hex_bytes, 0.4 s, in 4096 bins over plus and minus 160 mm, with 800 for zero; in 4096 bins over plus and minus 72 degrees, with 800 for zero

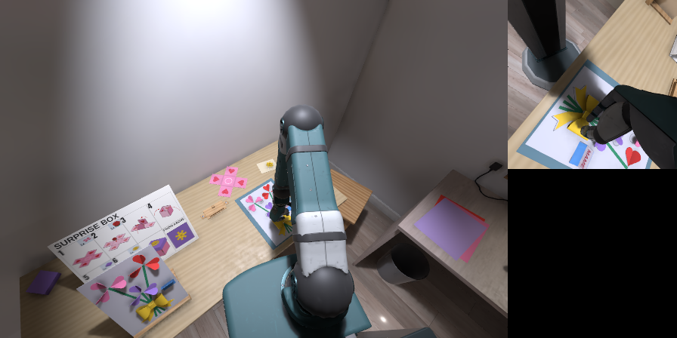R 147 911 453, 53 80 29, -70 60 -38, 3, tips 15 34 124, 16 60 126, 7 44 74. Base. Camera 962, 0 78 63, 100 0 0

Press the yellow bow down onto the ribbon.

7EC8748888007FC7FBF7C800800800800800800800800800800800800
